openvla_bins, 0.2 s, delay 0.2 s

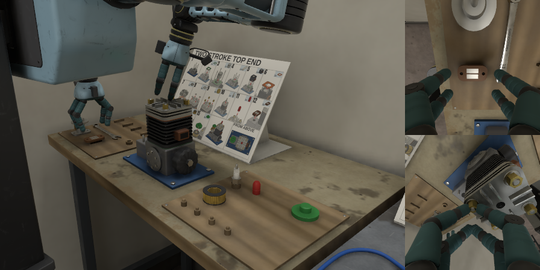R -99 -112 948, -31 90 32, 0 33 -94, 5, tips 19 -10 130, 19 12 131, -19 3 130, -19 -6 130. L -341 -36 1122, 0 94 34, 76 -22 61, 64, tips 18 40 131, 19 -40 131, -19 -40 131, -19 40 131. Base. Camera 412, 0 -94 -34

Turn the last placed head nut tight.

129 127 130 127 167 143 0 128 128 128 128 128 128 128 128 128 128 128 128 128 128 128 128 128 128 146 128 128 128 128 128 128 128 128 128 128 128 128 128 128 128
